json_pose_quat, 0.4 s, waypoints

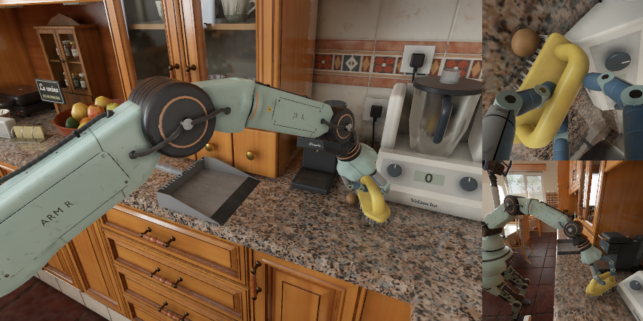R 699 -404 989, 51 -37 -78, 30 -77 56, 39, tips 0 -16 149, 31 16 148, -28 14 146. Camera -37 -436 1418, 77 43 -46, 47 -88 -4
{"arm": {"position": [0.699, -0.404, 0.989], "rotation": [0.255, 0.916, 0.224, 0.215], "gripper": 0.039, "thumb": [0.000, -0.016, 0.149], "index": [0.031, 0.016, 0.148], "middle": [-0.028, 0.014, 0.146]}}

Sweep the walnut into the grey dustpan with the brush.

{"arm": {"position": [0.705, -0.390, 0.989], "rotation": [0.230, 0.883, 0.328, 0.245], "gripper": 0.023, "thumb": [0.000, -0.010, 0.147], "index": [0.031, 0.012, 0.147], "middle": [-0.027, 0.010, 0.145]}}
